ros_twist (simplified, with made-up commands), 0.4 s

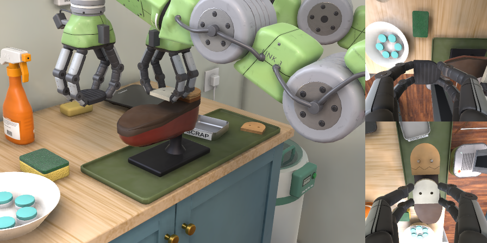R 633 18 172, 0 0 -100, -100 4 0, 46, tips 19 -31 146, 18 31 147, -18 34 147, -18 -34 146. L 662 209 205, 0 0 -100, -4 -100 0, 43, tips 20 29 145, 18 -30 146, -18 -30 146, -18 29 146. Base. Camera -26 820 530, 56 -73 -38, -78 -62 5

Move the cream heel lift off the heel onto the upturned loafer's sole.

right_twist: {linear: {x: -0.001, y: 0.002, z: -0.041}, angular: {x: 0.00, y: 0.00, z: 0.00}}
right_gripper: {position: 0.032}
right_thumb: {thumb_x: 0.000, thumb_y: 0.000, thumb_z: 0.000}
right_index: {index_x: 0.000, index_y: 0.000, index_z: 0.000}
right_middle: {middle_x: 0.000, middle_y: 0.000, middle_z: 0.000}
right_ring: {ring_x: 0.000, ring_y: 0.000, ring_z: 0.000}
left_twist: {linear: {x: 0.000, y: -0.001, z: 0.000}, angular: {x: 0.00, y: 0.00, z: 0.00}}
left_gripper: {position: 0.028}
left_thumb: {thumb_x: 0.000, thumb_y: 0.000, thumb_z: 0.000}
left_index: {index_x: 0.000, index_y: 0.000, index_z: 0.000}
left_middle: {middle_x: 0.000, middle_y: 0.000, middle_z: 0.000}
left_ring: {ring_x: 0.000, ring_y: 0.000, ring_z: 0.000}
cmd_vel: {linear: {x: 0.000, y: 0.000}, angular: {z: 0.000}}
